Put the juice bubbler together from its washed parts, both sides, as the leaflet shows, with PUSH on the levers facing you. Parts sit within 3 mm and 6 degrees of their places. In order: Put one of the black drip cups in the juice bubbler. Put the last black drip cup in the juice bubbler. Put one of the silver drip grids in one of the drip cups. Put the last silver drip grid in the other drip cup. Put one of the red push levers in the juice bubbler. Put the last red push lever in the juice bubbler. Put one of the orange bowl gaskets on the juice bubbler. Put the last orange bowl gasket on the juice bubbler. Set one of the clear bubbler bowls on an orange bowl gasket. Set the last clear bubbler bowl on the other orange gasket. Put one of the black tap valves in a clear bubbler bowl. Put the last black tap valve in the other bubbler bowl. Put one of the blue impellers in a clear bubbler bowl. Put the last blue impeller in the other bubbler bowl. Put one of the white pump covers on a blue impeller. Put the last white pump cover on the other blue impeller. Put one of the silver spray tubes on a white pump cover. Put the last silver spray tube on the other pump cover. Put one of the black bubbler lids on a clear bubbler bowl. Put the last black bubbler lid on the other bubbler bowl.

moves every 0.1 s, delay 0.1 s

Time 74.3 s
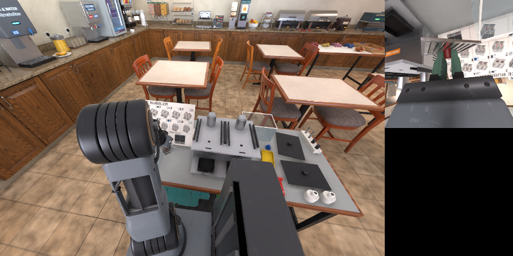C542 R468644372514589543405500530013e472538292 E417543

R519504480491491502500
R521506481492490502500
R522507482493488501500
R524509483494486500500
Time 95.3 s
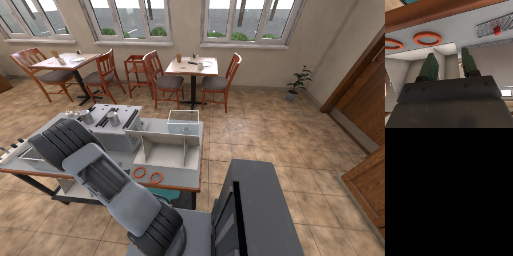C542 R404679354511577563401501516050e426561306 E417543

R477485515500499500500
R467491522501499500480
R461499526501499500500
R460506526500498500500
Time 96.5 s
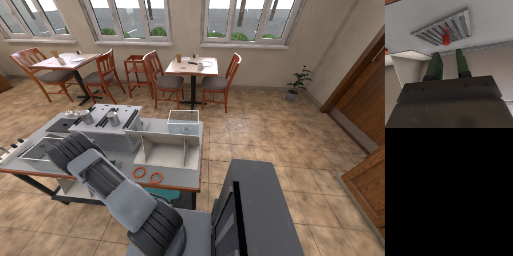C542 R376685373509577564401501513030e416580314 E417543

R500507499
R500514499500499500500
R500516499
R500512500
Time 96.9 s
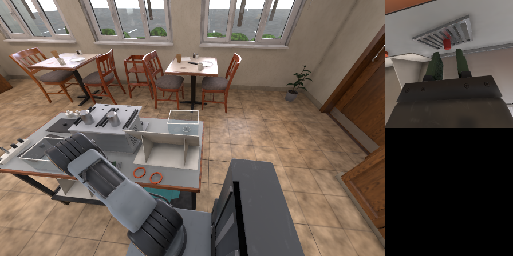C542 R376690372509577564401501513030e415583314 E417543

R500507500
hold
hold
R500500499500500500470
hold
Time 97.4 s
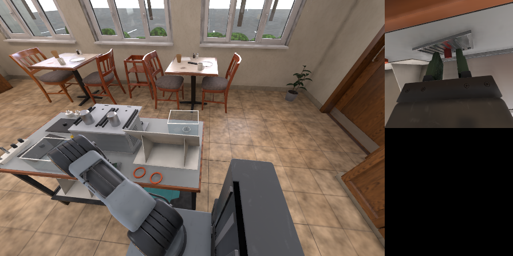C542 R376692372509577564401501512030e414585315 E417543

R500500500
hold
hold
hold
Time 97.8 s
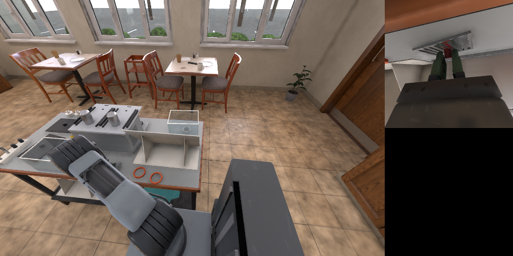C542 R376692372509577564401501512013e414585315 E417543

R500499500
R500494500
R500489500
R500488500
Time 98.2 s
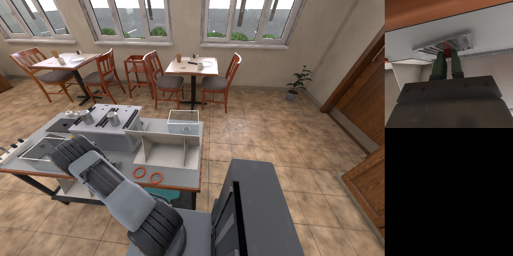C542 R376690372508577564401501512013e415583314 E417543

R500490500
R500494500
hold
hold
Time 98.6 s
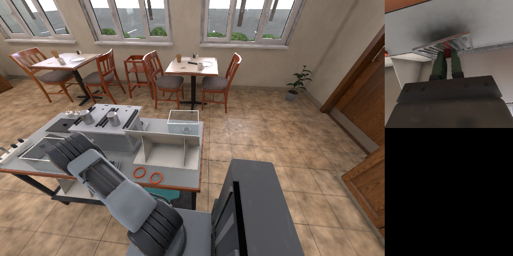C542 R376687372508577564401501512013e415581314 E417543

hold
R505490496
R512480490
R522477480
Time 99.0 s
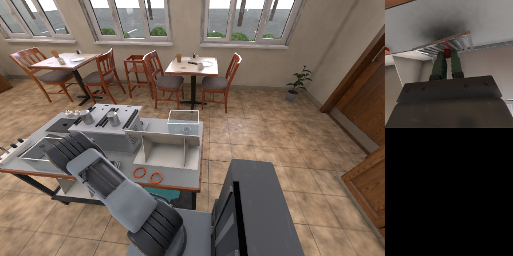C542 R379681369508577564401500512013e417576312 E417543

R530482472
R534490468
R535497468
R529503473
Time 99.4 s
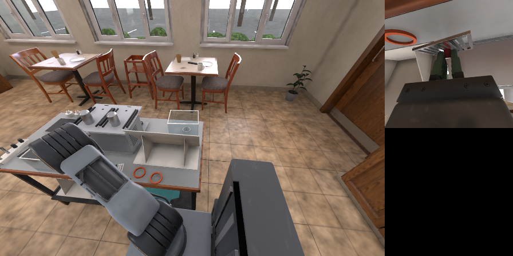C542 R392678357508576564401500512013e423564306 E417543

R522505480
R512504489
hold
hold
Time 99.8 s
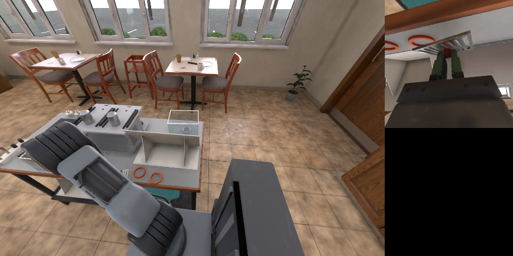C542 R398679352508577564401501512013e424563304 E417543

hold
B499500501
B495500505
B490500510
B485500515
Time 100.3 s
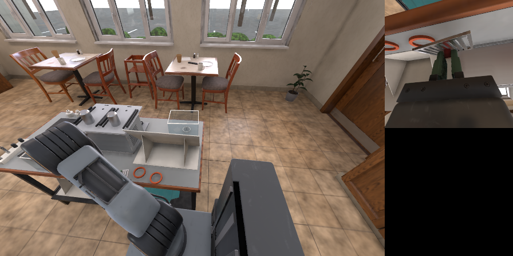C542 R398679352509577564401501513013e424563304 E417543

B480500520
B475499525
B470499529
B465499532
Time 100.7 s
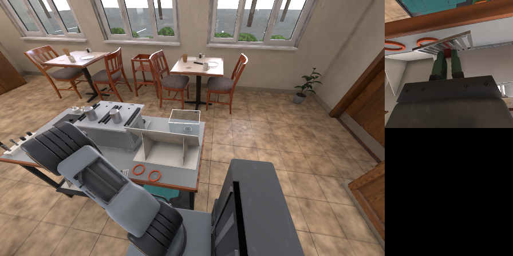C542 R398679352509577564401501512013e424563304 E417543

R500500500 B460499537
B456498543
B452498548
B448498551
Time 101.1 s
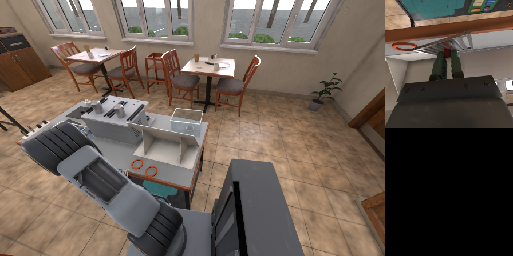C542 R398679352509577564401501512013e426563303 E417543

B445497554
R500500499 B441497559
B437496561
B434496564
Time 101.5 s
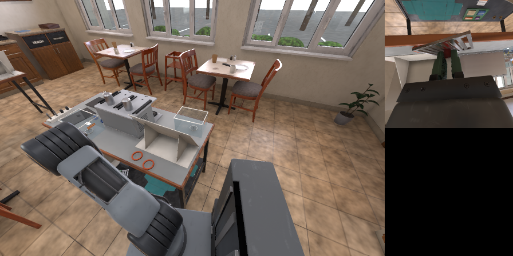C542 R398679352509576564401501512013e427563302 E417543

B433496566
B431496567
B429495570
R500499500 B427495572
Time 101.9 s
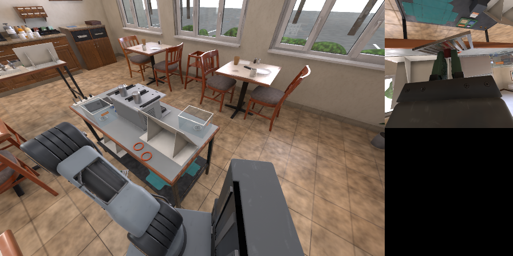C542 R398679352509577564401501512013e427563302 E417543

B426495572
B426495572
B425494574
B425494573
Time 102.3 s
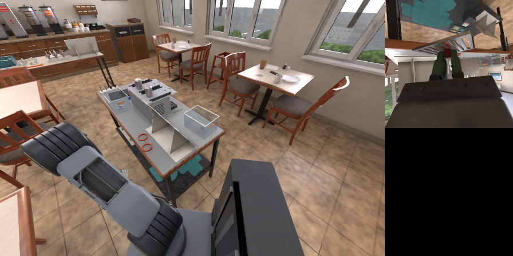C542 R398679352508576564401501512013e427563302 E417543

B425495571
B427495570
B429495570
B429495570
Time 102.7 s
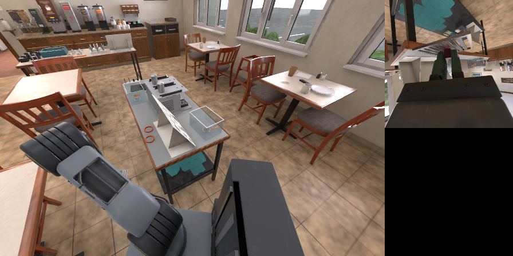C542 R398679352508577564401501512013e427563302 E417543

B431495566
B434495565
B436495562
B439496558
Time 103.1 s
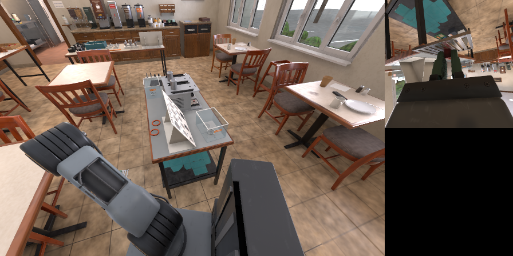C542 R398679352508576564401501512013e426563302 E417543

B442496554
R500500501 B445496551
B449497547
B453497541
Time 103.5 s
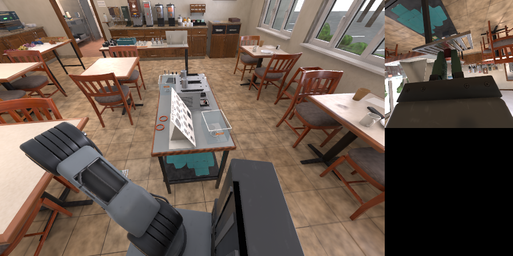C542 R398679352508576564401501512013e426563303 E417543

B458498538
R500500500 B462498533
B466499528
B471499523
